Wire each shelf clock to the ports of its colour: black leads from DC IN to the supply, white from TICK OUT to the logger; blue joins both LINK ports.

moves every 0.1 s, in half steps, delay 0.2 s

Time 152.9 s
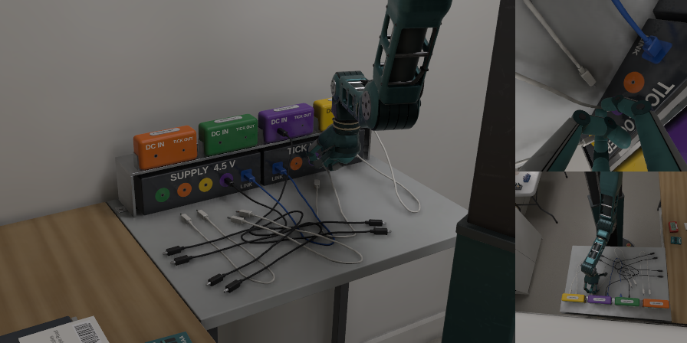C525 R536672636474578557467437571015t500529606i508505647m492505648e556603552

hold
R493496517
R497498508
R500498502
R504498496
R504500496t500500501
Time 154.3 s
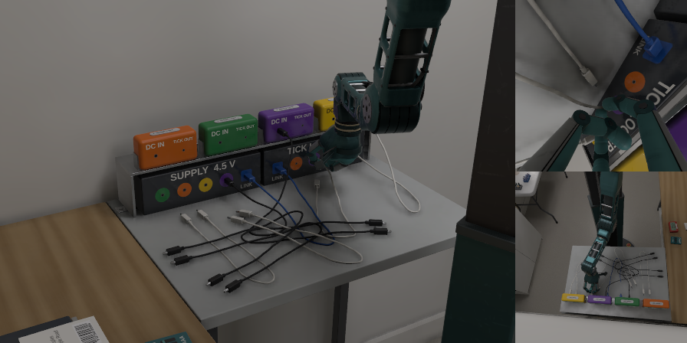C525 R536672635473577558467436570024t500529605i514508646m487508647e556604550

Rt500500501i504502505m496502505
Ri499499504m500500504
Ri497498504m502499504
hold
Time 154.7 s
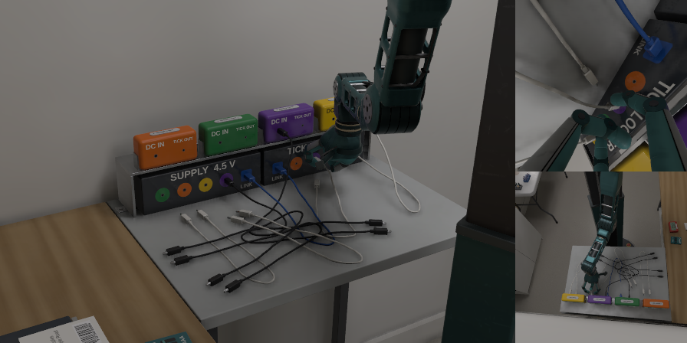C525 R537672635473577558467436570035t500529606i521512650m479512651e556604550

Rm501499501
hold
hold
R503480492
R506464478500504500500
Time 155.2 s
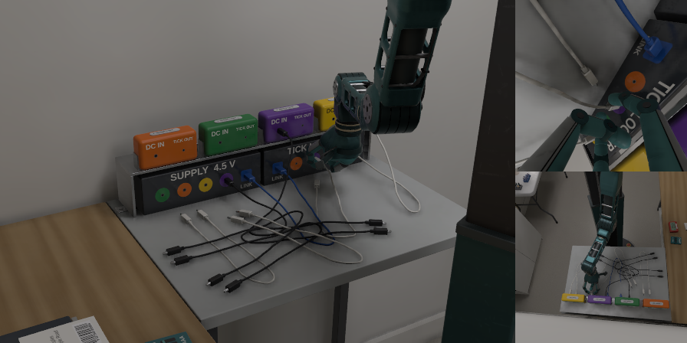C525 R537672635473577558467436570032t500529606i519511652m481511652e556604550

R505464452500518500500
R495476430500532500500
R485492425500542500500
R478504439500542500500
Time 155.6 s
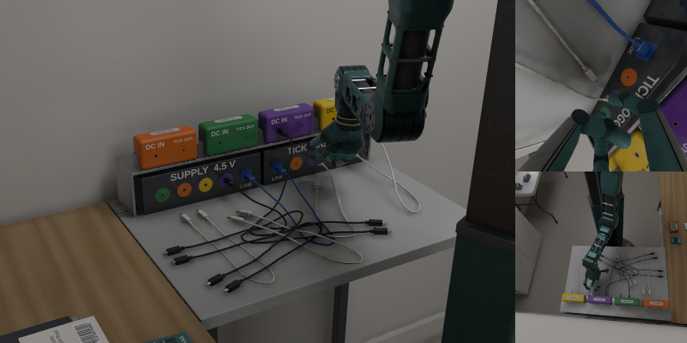C525 R537665626480577561476436573032t500529606i519511652m481511652e557606539

R474510478500528500500
R477510514500514502500
R486508523
hold
